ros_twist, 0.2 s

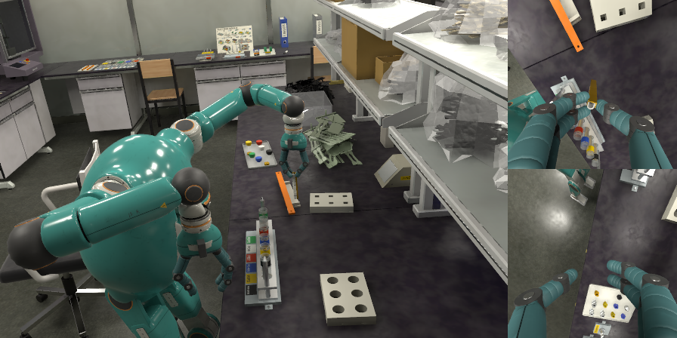R 359 -398 1100, 0 0 -100, 85 53 0, 42, tips 0 -30 146, 12 29 146, -12 29 147. L 405 288 1038, -1 -8 -100, 99 -15 0, 6, tips 0 12 145, 12 -12 147, -12 -10 147. Base. Camera 713 -1073 1702, -29 86 -42, 96 28 -8

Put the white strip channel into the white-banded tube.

right_twist: {linear: {x: 0.000, y: 0.000, z: 0.000}, angular: {x: 0.00, y: 0.00, z: 0.00}}
right_gripper: {position: 0.042}
right_thumb: {thumb_x: 0.000, thumb_y: 0.000, thumb_z: 0.000}
right_index: {index_x: 0.000, index_y: 0.000, index_z: 0.000}
right_middle: {middle_x: 0.000, middle_y: 0.000, middle_z: 0.000}
left_twist: {linear: {x: -0.081, y: -0.135, z: 0.017}, angular: {x: -0.04, y: -0.02, z: -1.20}}
left_gripper: {position: 0.000}
left_thumb: {thumb_x: 0.000, thumb_y: 0.000, thumb_z: 0.000}
left_index: {index_x: 0.000, index_y: 0.000, index_z: 0.000}
left_middle: {middle_x: 0.000, middle_y: 0.000, middle_z: 0.000}
cmd_vel: {linear: {x: 0.000, y: 0.000}, angular: {z: 0.00}}
